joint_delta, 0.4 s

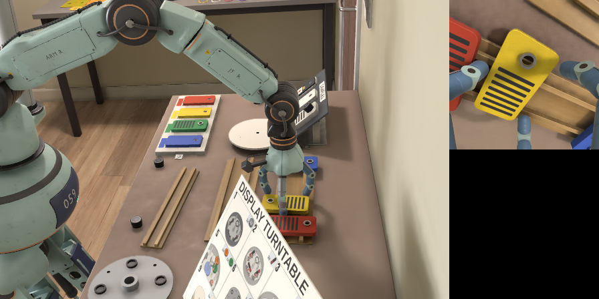R joints -2 58 71 0 46 -83, 612 29 29, 0 1 -100, 8 100 1, 89, tips 0 -53 147, 45 26 147, -45 26 147. Torso joints 309. Base. Camera 659 -982 803, -15 84 -53, 99 12 -10

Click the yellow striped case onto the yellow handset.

R500500500500500500470t500509500i491494500m510494500
